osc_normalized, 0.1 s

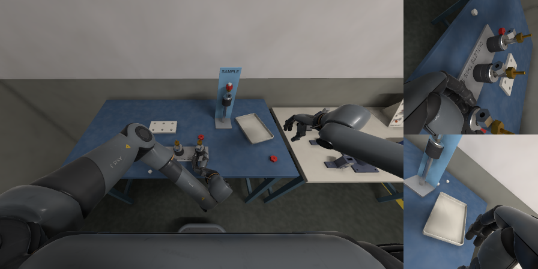R 501 -401 223, 0 1 -100, 100 0 0, 43, tips 16 17 123, 26 77 124, 6 76 124, -13 40 67. L 470 7 90, 100 0 -1, 0 -65 76, 39, tips 17 -19 123, 26 -74 125, 6 -75 125, -13 -40 67. Base. Head 0 52. Camera 125 0 695, 62 0 -79, 0 -100 0

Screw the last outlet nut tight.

[0.000, 0.000, 0.000, 0.000, 0.000, 0.000, 0.11, 0.000, 0.000, 0.000, 0.000, 0.000, 0.000, 0.000, 0.000, 0.000, 0.000, 0.000, 0.000, 0.012, 0.030, -0.001, -0.180, 0.014, -0.099, 0.19, 0.000, 0.000, 0.000, 0.000, 0.000, 0.000, 0.000, 0.000, 0.000, 0.000, 0.000, 0.000, 0.000, 0.000, 0.000, 0.000, 0.000]
